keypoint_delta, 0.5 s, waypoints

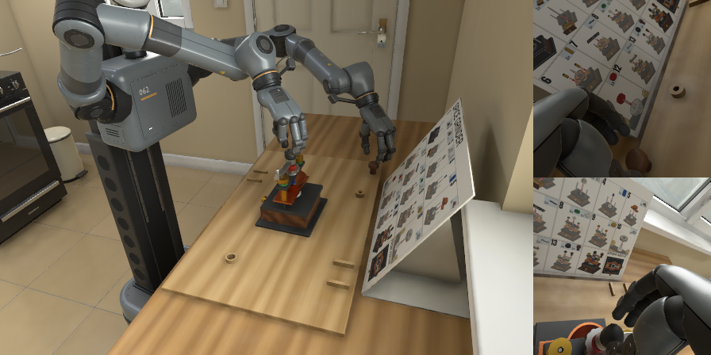R 28 406 805, 0 100 -1, 49 -1 -87, 25, tips 15 26 123, 25 66 124, 6 69 125, -13 40 58. L 267 535 977, 0 100 0, -48 0 88, 41, tips 16 -18 124, 26 -76 125, 6 -76 125, -13 -40 66. Base. Camera 610, -3 52 85, 100 7 0

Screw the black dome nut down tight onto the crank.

R481500458479499488520500515t502499500i500501500m500500500r500499507 L499499500499501504503501496t500500500i500500500m500500500r500500500 B500500500
